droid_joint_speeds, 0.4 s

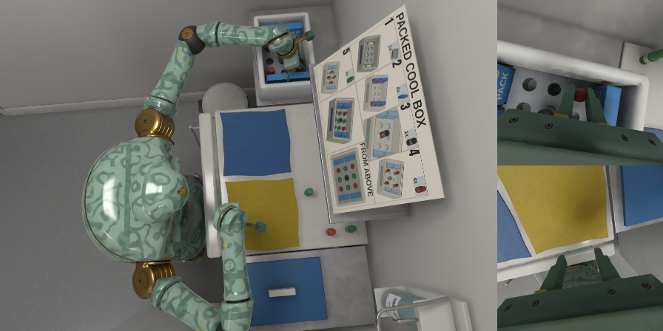R joints 141 31 -86 122 -92 113 -124, 377 -89 152, 0 0 -100, 0 -100 0, 50. L joints 127 68 -97 83 -119 89 -9, 646 479 99, 47 1 -88, 3 -100 0, 20. Torso joints 153. Base. Camera 423 -138 1277, 1 21 -98, 100 -5 0

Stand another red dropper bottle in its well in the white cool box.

[0.00, 0.00, 0.00, 0.00, 0.00, 0.00, 0.00, 0.55, -0.03, 0.01, 0.00, 0.02, 0.00, -0.04, 0.02, 0.99, 0.000, 0.000, 0.000, 0.000]
